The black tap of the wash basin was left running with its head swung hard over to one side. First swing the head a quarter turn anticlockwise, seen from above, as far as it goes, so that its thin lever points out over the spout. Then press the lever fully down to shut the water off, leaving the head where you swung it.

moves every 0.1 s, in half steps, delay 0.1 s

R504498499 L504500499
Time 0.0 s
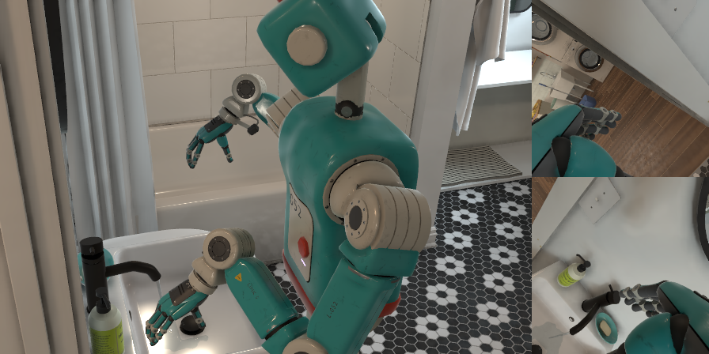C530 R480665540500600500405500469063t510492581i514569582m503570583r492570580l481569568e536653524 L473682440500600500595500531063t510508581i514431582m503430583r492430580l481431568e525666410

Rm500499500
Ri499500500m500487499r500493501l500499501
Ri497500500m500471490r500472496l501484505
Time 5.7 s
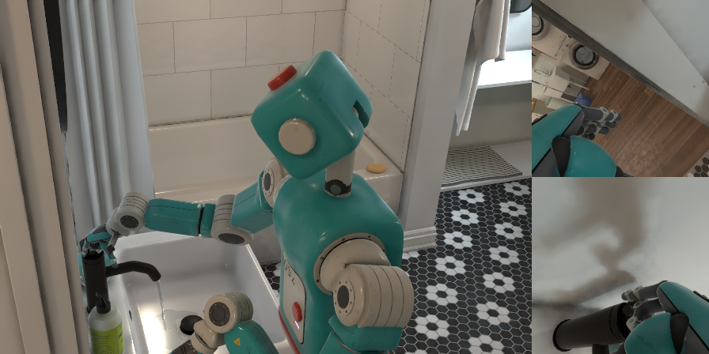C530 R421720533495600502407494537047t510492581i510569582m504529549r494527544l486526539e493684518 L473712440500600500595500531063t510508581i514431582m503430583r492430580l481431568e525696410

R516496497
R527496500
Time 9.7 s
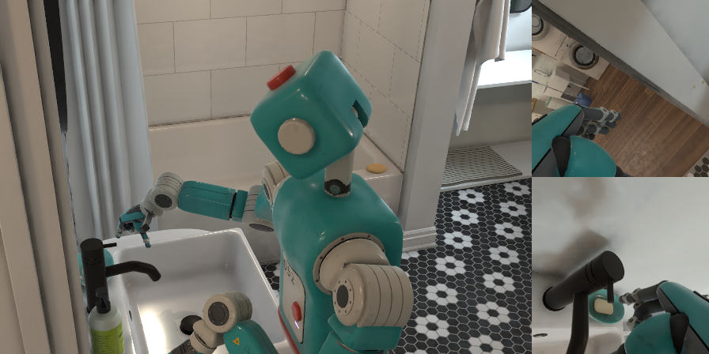C530 R438714545495600502407494537044t510492581i510565583m504529549r494527544l486526539e508683526 L473712440500600500595500531063t510508581i514431582m503430583r492430580l481431568e525696410

R589458497
R589468497
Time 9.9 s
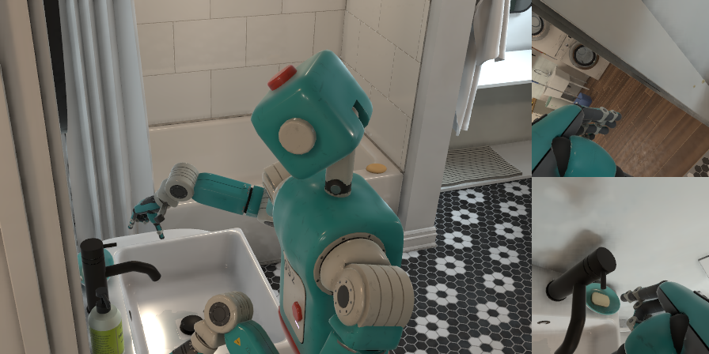C530 R449708544495600502407494537046t510492581i510569582m504529549r494527544l486526539e520682528 L473712440500600500595500531063t510508581i514431582m503430583r492430580l481431568e525696409

R582476500i500501500
R563484499
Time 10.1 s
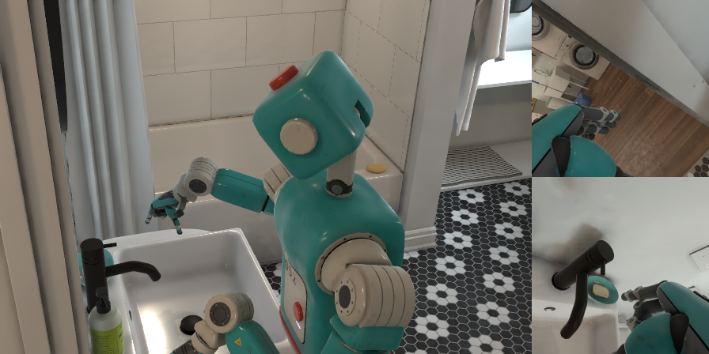C530 R456706544494600502407494537047t510492581i510569582m504529549r494527544l486526539e524682528 L473712440500600500595500531063t510508581i514431582m503430583r492430580l481431568e525696409

R542490500
R521494500
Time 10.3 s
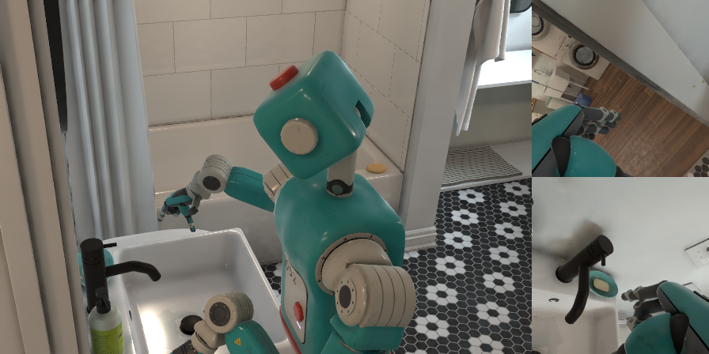C530 R462704544495600502407494537047t510492581i510569582m504529549r494527544l486526539e532682526 L473712440500600500595500531063t510508581i514431582m503430583r492430580l481431568e525696410

hold
hold
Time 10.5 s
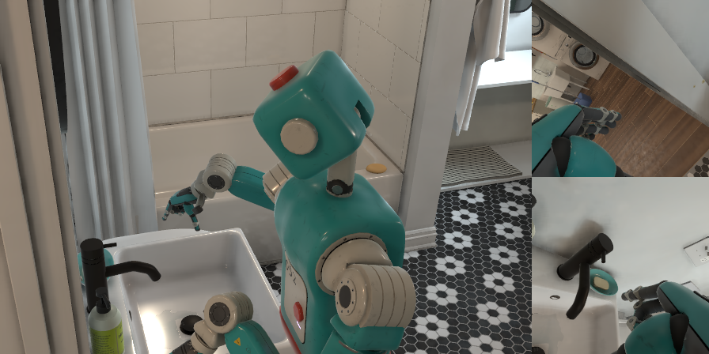C530 R463704544495600502407494537047t510492581i510569582m504529549r494527544l486526539e532682526 L473712440500600500595500531063t510508581i514431582m503430583r492430580l481431568e525696410

R503500497
hold
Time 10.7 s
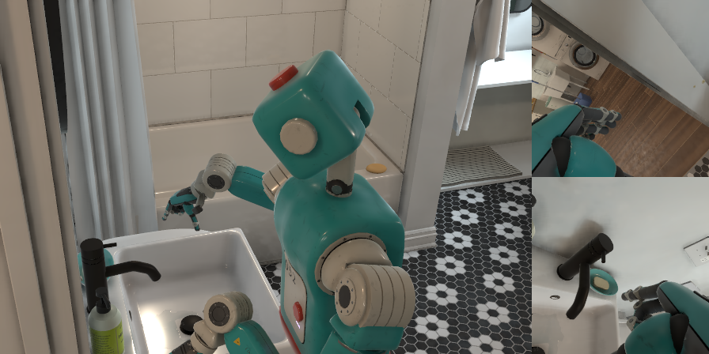C530 R463704544495600502407494537047t510492581i510569582m504529549r494527544l486526539e533682526 L473712440500600500595500531063t510508581i514431582m503430583r492430580l481431568e525696410

hold
hold
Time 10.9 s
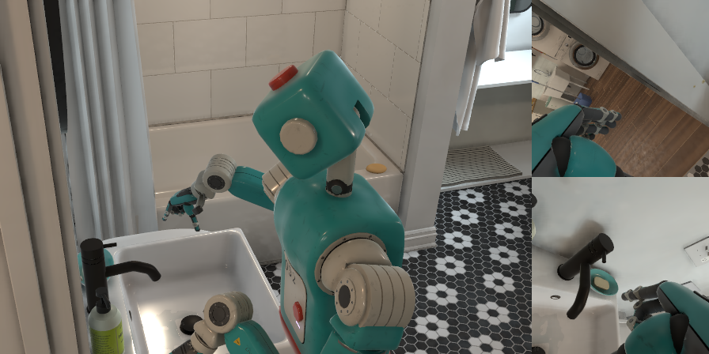C530 R463704544495600502407494537047t510492581i510569582m504529549r494527544l486526539e533682526 L473712440500600500595500531063t510508581i514431582m503430583r492430580l481431568e525696410

hold
R502498499
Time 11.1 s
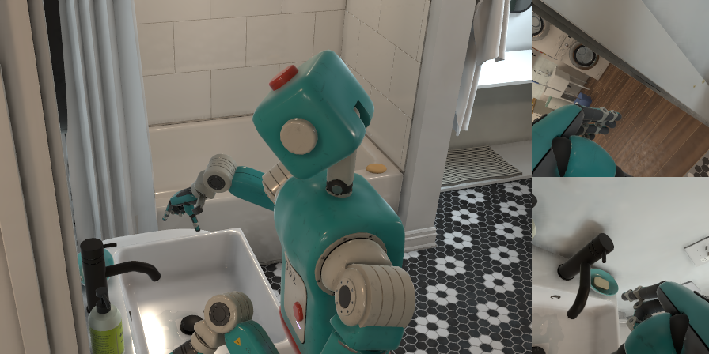C530 R463704544495600502407494537047t510492581i510569582m504529549r494527544l486526539e533682526 L473712440500600500595500531063t510508581i514431582m503430583r492430580l481431568e525696410

hold
hold
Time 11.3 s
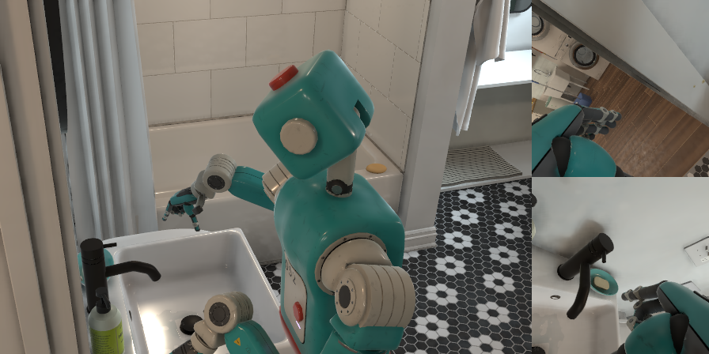C530 R463704544495600502407494537047t510492581i510569582m504529549r494527544l486526539e533682526 L473712440500600500595500531063t510508581i514431582m503430583r492430580l481431568e525696410

hold
hold
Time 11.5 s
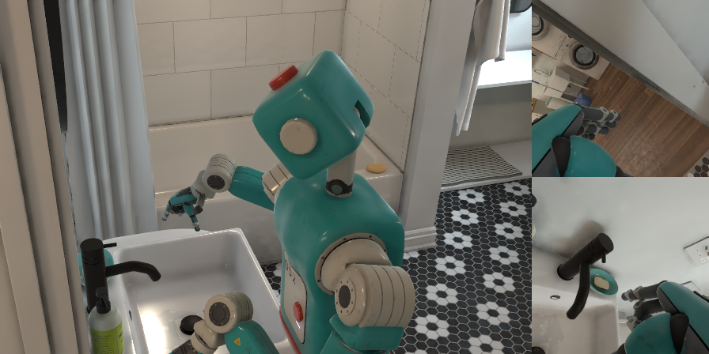C530 R463704544495600502407494537047t510492581i510569582m504529549r494527544l486526539e532682526 L473712440500600500595500531063t510508581i514431582m503430583r492430580l481431568e525696410

hold
hold
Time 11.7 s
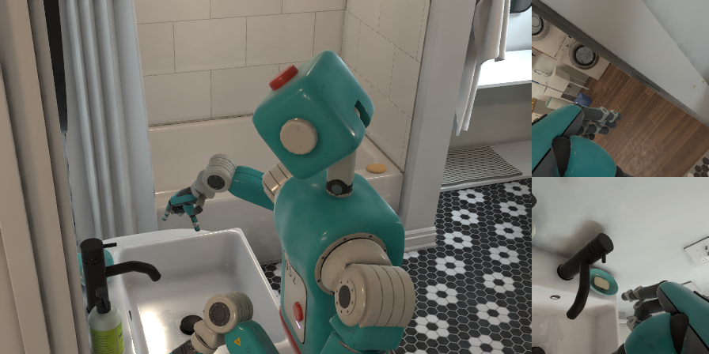C530 R463704544495600502407494537047t510492581i510569582m504529549r494527544l486526539e532682526 L473712440500600500595500531063t510508581i514431582m503430583r492430580l481431568e525696410

hold
hold
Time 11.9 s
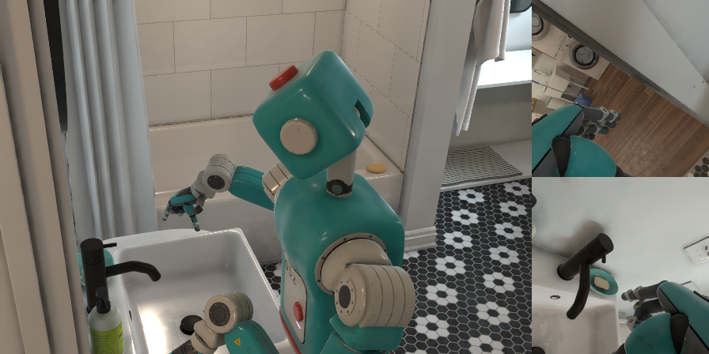C530 R463704544495600502407494537047t510492581i510569582m504529549r494527544l486526539e532682526 L473712440500600500595500531063t510508581i514431582m503430583r492430580l481431568e525696410

done
